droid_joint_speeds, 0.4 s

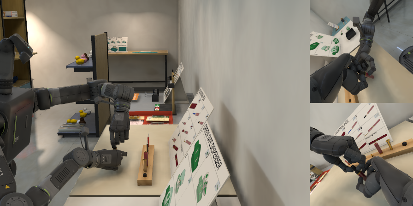R joints 51 42 -60 125 -160 35 -62, 472 27 50, 5 95 -29, 100 -6 -3, 2, tips 18 34 106, 18 58 107, 7 45 63, -10 43 56, -22 41 51. L joints 104 32 -86 96 114 -64 -32, 474 13 82, -3 -1 -100, 5 100 -1, 7, tips 19 -30 106, 18 -60 108, 7 -44 66, -10 -40 58, -22 -40 53. Torso joints 175. Base. Camera 672 -1421 582, -3 98 -22, 100 3 -1

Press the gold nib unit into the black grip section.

[0.00, 0.00, 0.00, -0.01, 0.00, 0.00, 0.00, 1.00, 0.000, 0.000, 0.000, 0.000, 0.000, 0.000, 0.000, 0.000, 0.000, 0.000, 0.000, 0.000, 0.000, 0.000, 0.000, 0.52, 0.08, -0.57, 0.59, -1.08, 0.42, 2.41, 0.89, -0.004, -0.001, -0.001, -0.001, -0.005, 0.000, 0.000, 0.000, 0.014, 0.000, 0.001, 0.009, -0.001, 0.000, 0.011, 0.000, 0.000, 0.000, 0.000]
